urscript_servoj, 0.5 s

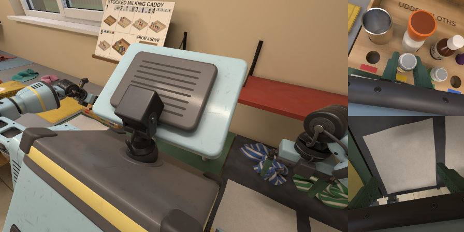R joints 158 71 -90 124 -62 109 -122, 373 -327 204, 0 0 -100, 0 -100 0, 110. L joints 106 105 -71 106 -92 49 10, 473 616 90, 65 7 -76, 10 -99 0, 27. Torso joints 285. Base. Camera -35 -173 607, 72 39 -57, 50 -86 5
servoj([2.7594, 1.2315, -1.5675, 2.1617, -1.0822, 1.9083, -2.1262]) # right
rq_move(0) # right
servoj([1.8415, 1.8370, -1.2347, 1.8508, -1.5997, 0.8591, 0.1740]) # left
rq_move(193) # left
set_torso([0.285])
set_base([0.000, 0.000, 0.0000])

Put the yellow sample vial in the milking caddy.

servoj([1.8234, 1.8366, -1.2601, 1.8521, -1.6117, 0.8160, 0.1807]) # left
rq_move(255) # left
